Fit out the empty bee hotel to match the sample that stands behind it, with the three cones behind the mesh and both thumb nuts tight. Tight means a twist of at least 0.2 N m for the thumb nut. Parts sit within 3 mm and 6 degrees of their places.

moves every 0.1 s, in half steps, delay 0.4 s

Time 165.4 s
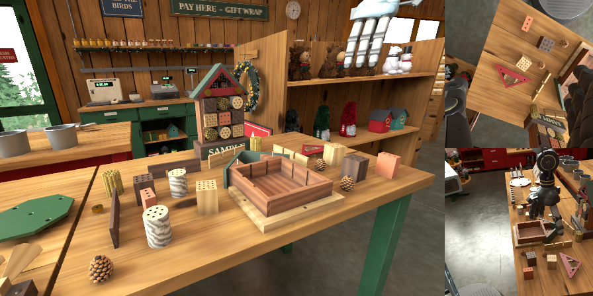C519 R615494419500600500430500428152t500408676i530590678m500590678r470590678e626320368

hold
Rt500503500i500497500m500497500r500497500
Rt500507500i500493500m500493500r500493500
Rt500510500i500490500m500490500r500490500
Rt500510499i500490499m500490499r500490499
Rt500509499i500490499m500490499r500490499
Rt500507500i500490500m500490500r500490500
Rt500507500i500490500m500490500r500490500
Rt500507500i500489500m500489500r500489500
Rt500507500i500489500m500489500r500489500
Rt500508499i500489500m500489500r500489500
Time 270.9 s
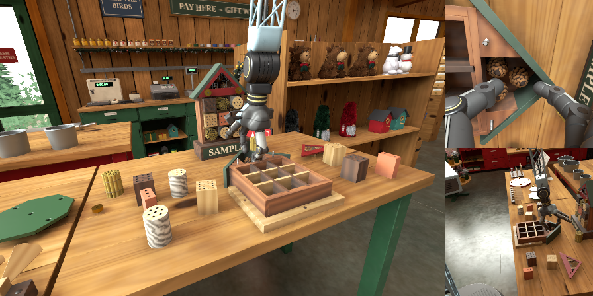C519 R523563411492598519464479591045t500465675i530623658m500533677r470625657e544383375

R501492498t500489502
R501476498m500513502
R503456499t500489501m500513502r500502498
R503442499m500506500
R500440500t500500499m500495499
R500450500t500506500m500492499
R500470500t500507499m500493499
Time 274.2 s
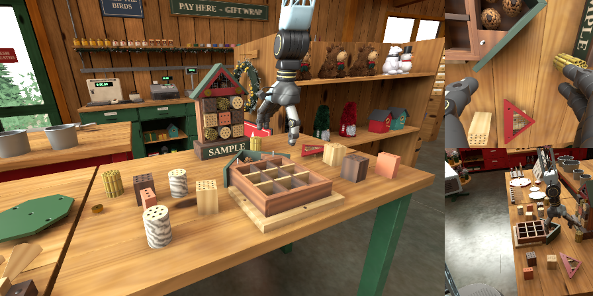C519 R554549428495599513463486592126t500424676i530575678m500574678r470622659e569370386

R609502561493500497500t500502500m500500499r500503497e567522527
R597504554494500498500t500502500i500498500m500499500r500504497e558524523
R569512538497500497500t500500499i500500499m500501500r500503497e540526518
R539520522i500501500r500505496e523528513
R512518507i500501500
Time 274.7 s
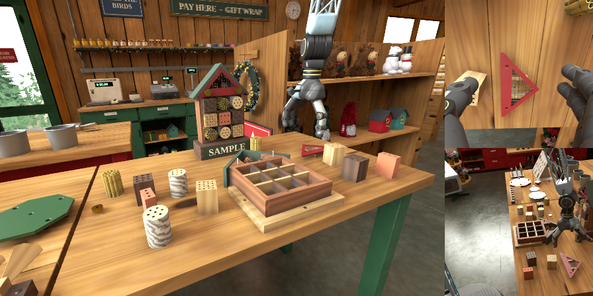C519 R583549444497600505462494592124t500425677i530572678m500572678r470620661e588373396

R503506503500500500500
hold
hold
hold
R496524499
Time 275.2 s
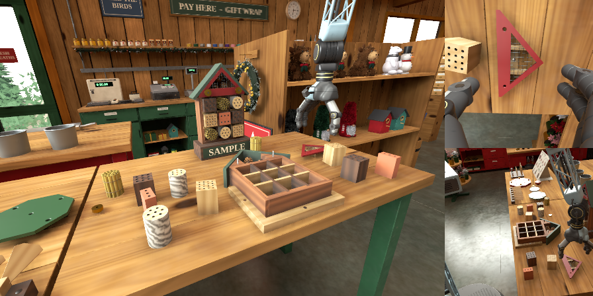C519 R599553453499600502462498592123t500426676i530572678m500572678r470624658e598379400

R497546497501500498500
R497560497
R497550501
R499530497
hold
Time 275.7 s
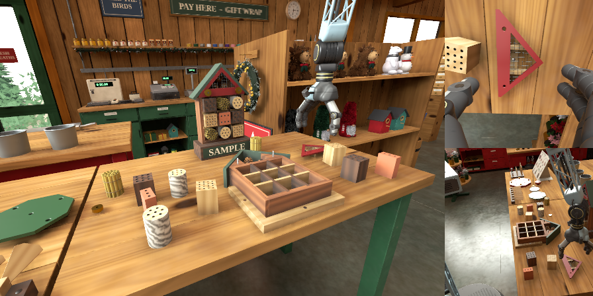C519 R598554453499600502462498592123t500426676i530572678m500572678r470624657e598381400

hold
hold
hold
R500520500t500504500i500496500m500497500
R500538500t500506500i500495500m500495500
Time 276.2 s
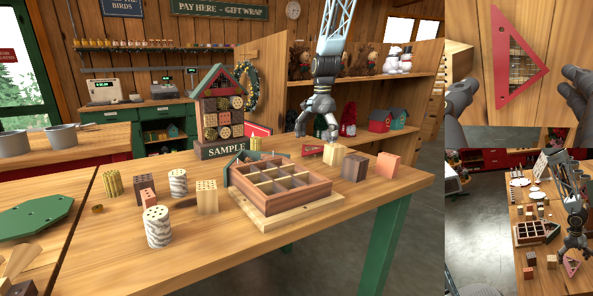C519 R598564452500600502462498592123t500426676i530572678m500572678r470624657e597390402

R500550500t500505500i500495500
R499544502i500495500m500495500
R500530500t500502500i500495500m500495500
R501516498t500502500i500495500m500495500
R500504500t500503500i500495500m500495500
